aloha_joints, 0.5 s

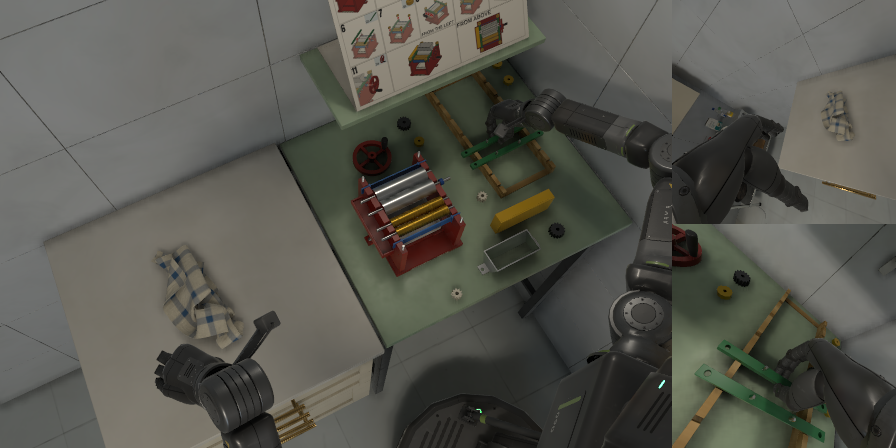R joints 66 90 -93 71 86 -35 24, 357 -705 37, -9 7 -99, 81 -58 -11, 8, tips 16 37 123, 26 59 125, 10 60 124, -10 40 63, -21 39 57. L joints 89 22 -47 75 49 -102 36, 596 152 387, 0 0 -100, -100 0 0, 96, tips 15 12 123, 21 -106 124, 4 -106 125, -13 -107 122, -28 -104 102. Torso joints 380. Base. Camera 310 200 1329, 22 -36 -91, -89 -45 -3
[1.556, 0.379, -0.825, 1.317, 0.851, -1.786, 0.621, 1.00, 0.015, 0.012, 0.123, 0.021, -0.106, 0.124, 0.004, -0.106, 0.125, -0.013, -0.107, 0.122, -0.028, -0.104, 0.102, 1.151, 1.565, -1.622, 1.238, 1.506, -0.612, 0.411, 0.08, 0.016, 0.037, 0.123, 0.026, 0.059, 0.125, 0.010, 0.060, 0.124, -0.010, 0.040, 0.063, -0.021, 0.039, 0.057, 0.380, 0.000, 0.000, 0.000]

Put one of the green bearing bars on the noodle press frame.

[1.556, 0.379, -0.825, 1.317, 0.851, -1.786, 0.621, 1.00, 0.015, 0.012, 0.123, 0.021, -0.106, 0.124, 0.004, -0.106, 0.125, -0.013, -0.107, 0.122, -0.028, -0.104, 0.102, 1.165, 1.581, -1.601, 1.253, 1.499, -0.646, 0.404, 0.00, 0.018, 0.062, 0.112, 0.021, 0.044, 0.119, 0.005, 0.046, 0.118, -0.010, 0.040, 0.058, -0.021, 0.041, 0.053, 0.381, 0.000, 0.000, 0.000]
